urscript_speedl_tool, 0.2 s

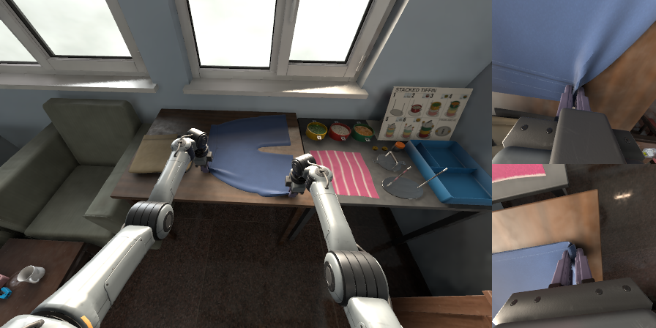R 209 711 389, 0 100 0, -4 0 -100, 12. L -201 710 525, 0 100 1, -5 1 -100, 11. Base. Head 18 52. Camera 1505, 0 79 62, 100 0 0

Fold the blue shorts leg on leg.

speedl(in_tool([-0.002, -0.002, 0.004, 0.00, 0.00, 0.00]), a=5) # right
rq_move(228) # right
speedl(in_tool([0.000, 0.000, 0.000, 0.00, 0.00, 0.00]), a=5) # left
rq_move(229) # left
set_base([0.000, 0.000, 0.00])
set_head([0.00, 0.00])
